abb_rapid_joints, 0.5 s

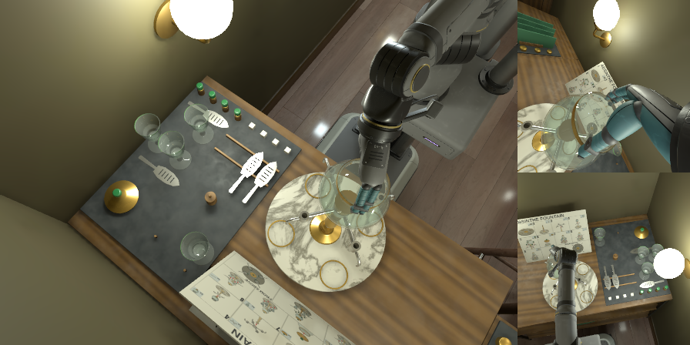R joints -40 3 -47 95 24 54 -40, 501 21 415, -2 -1 -100, 91 41 -2, 81, tips 12 -11 103, 18 90 103, 3 88 105. Torso joints 586. Base. Camera 779 0 1044, -27 -21 -94, -60 80 0
MoveAbsJ [-39.8,2.7,-46.6,94.8,24.3,53.9,-40.0], vmax, fine, tool0;
g_MoveTo 80.6;
Set_thumb [12.0,-10.6,103.0];
Set_index [17.6,90.2,103.1];
Set_middle [2.8,88.4,104.7];
Set_torso [585.9];
Set_base [0.0,0.0,0.0];

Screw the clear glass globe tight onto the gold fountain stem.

MoveAbsJ [-45.7,4.9,-35.2,92.5,-28.6,61.9,59.7], vmax, fine, tool0;
g_MoveTo 72.3;
Set_thumb [13.9,1.1,106.2];
Set_index [17.7,83.4,105.1];
Set_middle [3.1,81.4,105.8];
Set_base [0.0,-0.1,0.0];
